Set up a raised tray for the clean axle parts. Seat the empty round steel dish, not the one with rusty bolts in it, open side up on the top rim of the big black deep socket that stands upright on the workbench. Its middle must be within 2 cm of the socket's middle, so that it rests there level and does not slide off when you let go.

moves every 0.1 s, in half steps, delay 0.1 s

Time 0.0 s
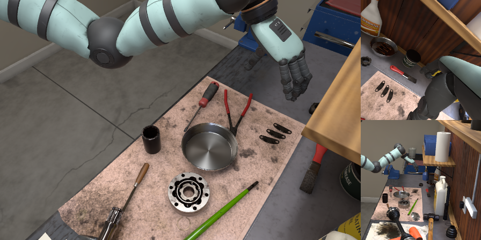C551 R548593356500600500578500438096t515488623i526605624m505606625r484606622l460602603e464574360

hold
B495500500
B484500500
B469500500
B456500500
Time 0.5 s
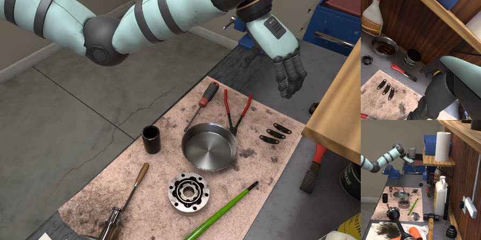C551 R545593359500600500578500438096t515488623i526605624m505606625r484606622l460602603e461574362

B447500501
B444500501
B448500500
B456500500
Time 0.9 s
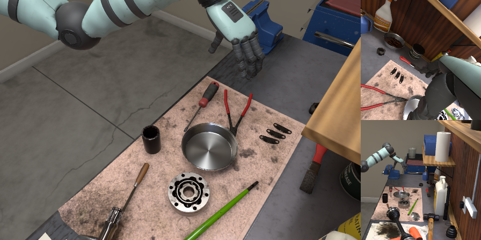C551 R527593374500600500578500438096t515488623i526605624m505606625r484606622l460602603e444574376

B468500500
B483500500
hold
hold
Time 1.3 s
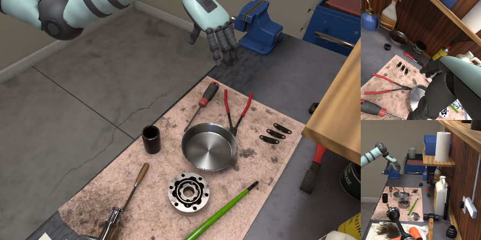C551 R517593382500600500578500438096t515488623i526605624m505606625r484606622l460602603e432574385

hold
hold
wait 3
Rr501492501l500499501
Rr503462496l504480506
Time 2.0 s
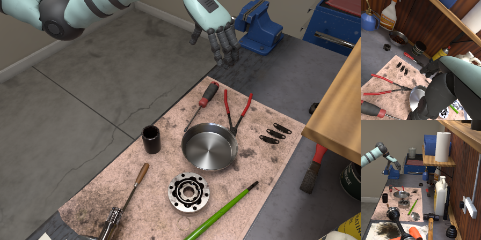C551 R518593381500600500578500438096t515488623i526605624m505606625r484606622l460602603e433574385

Rr505437470l511449498
Rr504446450l512438471
Rr502472454l508458452
Rr500494475l503484461
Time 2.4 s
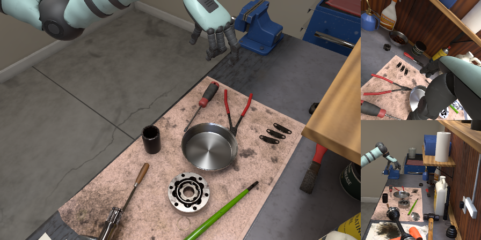C551 R518593381500600500578500438096t515488623i526605624m505606625r489545595l471552601e433574385

Rr500499492
Rr500500494l500500495
R496506495504496500500t500503501i500497501m500497500l500501497
R490516489515492499500t500507501i499493501m500493500
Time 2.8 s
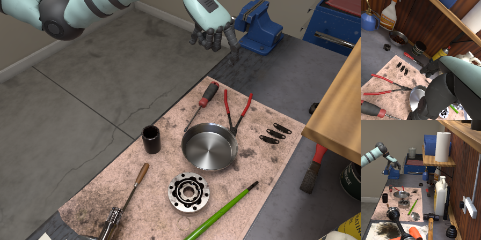C551 R518593381500600500579500438096t515488623i526605624m505606625r489540568l473537561e432575384

R485524482520488497500t500510501i499490501m500490500
R483530476518486496500t500511501i499490500m500489500
R481532473514488493500t500510500i499490500m500489500
R478536468511490490500t500511500i499490500m500489500
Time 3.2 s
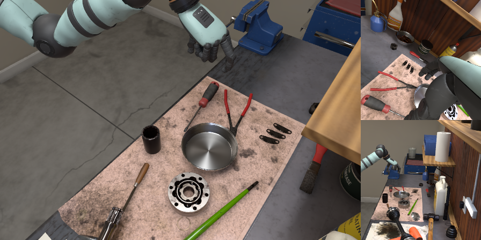C551 R515598378501599512583506445083t515498624i525595626m505596625r489540566l473537560e424586382

R472542465505490485500t500511500i499490500m500489500
R471546466498488484500t500511500i499490500m500489500
R470546464492488484500t500511500i499489500m500489500
R474542469490488484500t500510500i499490500m500489500e439544503
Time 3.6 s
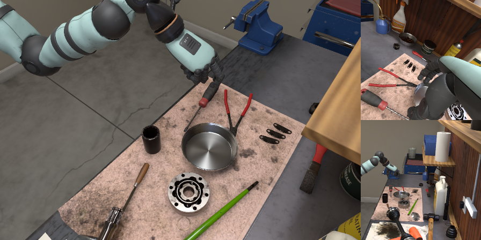C551 R510607371509598517588500453057t515511625i524583626m505583625r489540566l473537560e410599381

R480538473491492486500t500508500i500495500m500495500e447538517
R482532481491496488500t500502500i500496500m500496500
R483530476491498488500t500499500m500499500
R482538475491502486500t500503499i500496499m500496499r500500499l500500499
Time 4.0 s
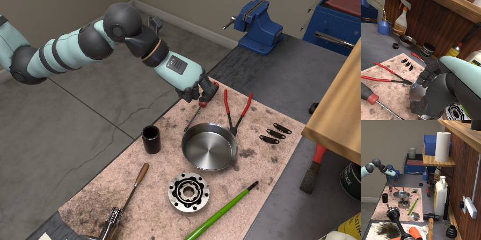C551 R505615365518598511590488459038t515520625i523574626m505573625r489540566l473537560e399607383

R483546476487504483500t500501500i500499500m500499500r500501500
R482548481481508483500t500502500i500501500
R485546482478514487500i500501500
R486542490475518490500m500501500
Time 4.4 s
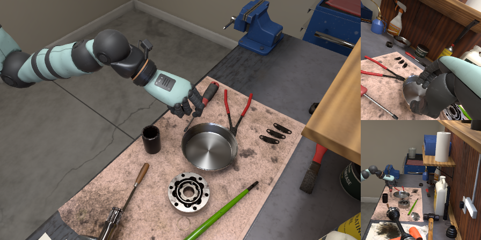C551 R502626359531595499586471458035t515521624i523572626m505571625r489540566l473537559e386614389

R485536493474520493500
R487524499482516496500r500499500
R496510500
R503502501498502501500
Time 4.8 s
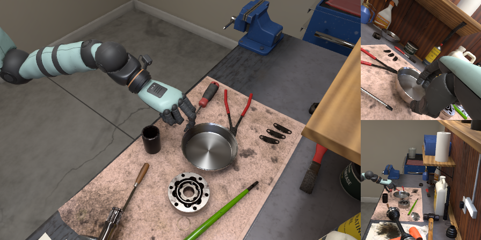C551 R499632357534592481579461453035t515521624i523572625m505572625r489540566l473537559e382615393

hold
hold
R504518494t500501500i500499500m500499500
R510538488t500505500i500496500m500496500
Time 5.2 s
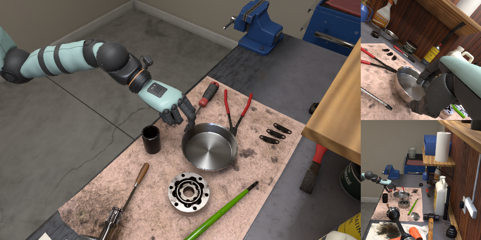C551 R499632357534592480579461453035t515521624i523572625m505572625r489540566l473537559e383615394

R514548486m500495500
R516548490t500505500i500495500m500495500
R514538491t500505500i500495500m500495500
R508526493t500504500m500495500
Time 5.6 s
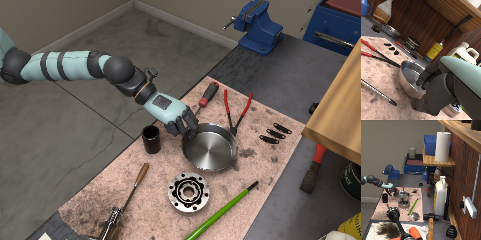C551 R502643354533592480579461453025t515527624i522567625m505567625r489540566l473537559e383615392

R506514498t500504500i500495500m500495500
Rt500504500i500495500m500495500
R500500500t500504500i500495500m500495500
Rt500505500i500495500m500495500
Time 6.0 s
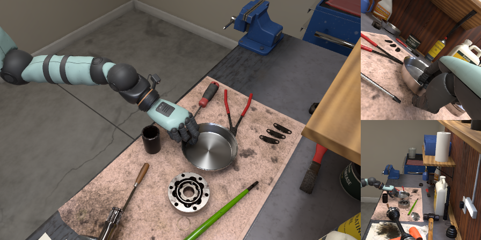C551 R503646353534592480579461453015t515531624i522562625m505562625r489540566l473537559e384615392

Rt500505500i500495500m500495500
Rt500505500i500495500m500495500
Rt500505500i500495500m500495500
Rt500505500m500495500
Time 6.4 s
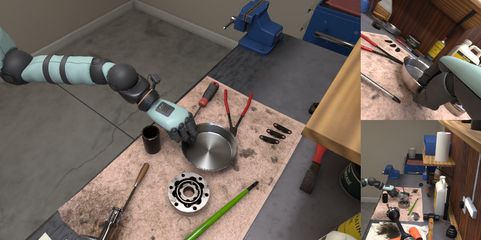C551 R503646353534592480579461453004t515537625i521556626m505555625r489540566l473537559e384615392

Rt500505500i500500499m500499500
Rt500507497i500495498m500496498
Rt502519492i499489496m500491495r500500497l500500498
Rt504529485i499483493m500485491
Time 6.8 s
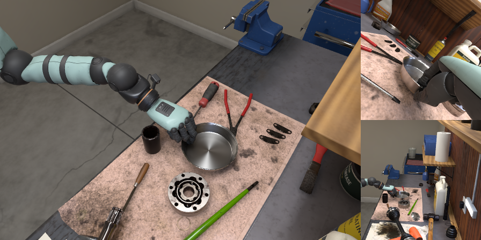C551 R503645353534592480579461453000t515539625i521555625m505554626r489540566l473537559e384615392

Rt504530484i499483492m500484490r500500497l500500497
Ri499483492r500500497
Rt505530485m500484491r500500497l500500498
Rr500500497l500500498
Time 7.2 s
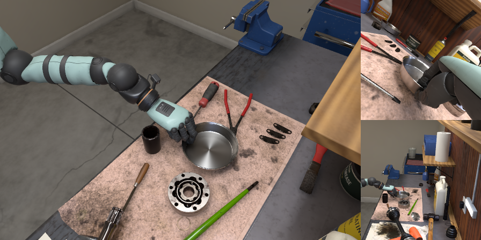C551 R503646353534592480579461453000t515541624i521553625m505553625r489540562l473537556e384615392

R498498501r500500497l500500498
R498484501495500493500
R496468501491500486500r500501497l500501498
R491452503488500479500
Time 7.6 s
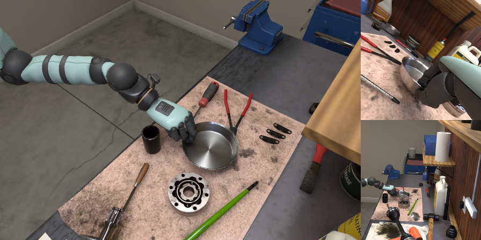C551 R503643353537590478578457454000t515541624i521553625m505553625r489540559l473537554e382616392

R486440503484500474500
R478438504483498472500t505529485i499482492r500501499l500501499
R472436504483496472500
R450436508489496483500
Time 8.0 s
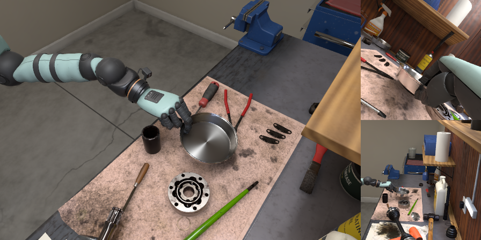C551 R500630354553579469568438461000t515541624i521554626m505553626r488541557l473539552e372618394

R431438508495496493500r500502499l500501499
R418456509497496499500
R410474510498496501500
R414490508
